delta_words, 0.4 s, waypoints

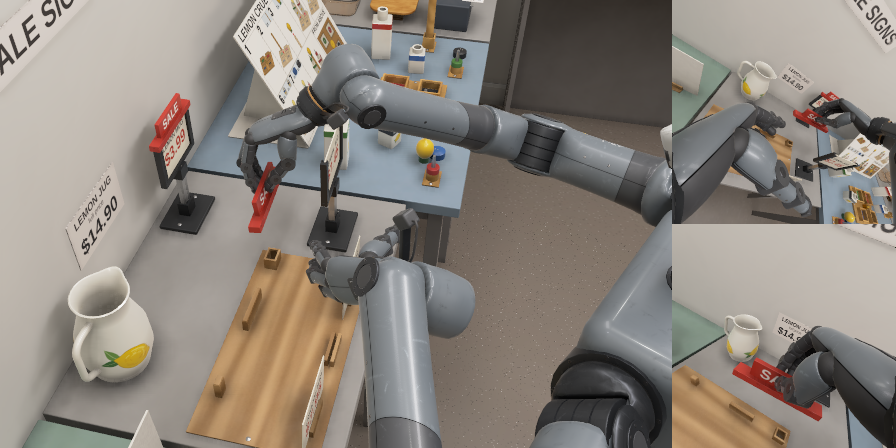R -118 790 897, -16 95 -29, -98 -12 13, 1, tips 17 41 121, 25 60 124, 6 58 123, -13 56 121. L 25 739 716, 12 36 93, 93 -37 3, 96, tips 17 13 122, 29 -106 123, 6 -107 125, -18 -107 121. Camera 1059, 0 70 71, 100 1 0

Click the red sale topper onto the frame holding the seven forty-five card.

R right 55 up 18 away 79 tipaway 0 close 1t506534479i498475488m500490496r500495498 L right 0 tipaway 0
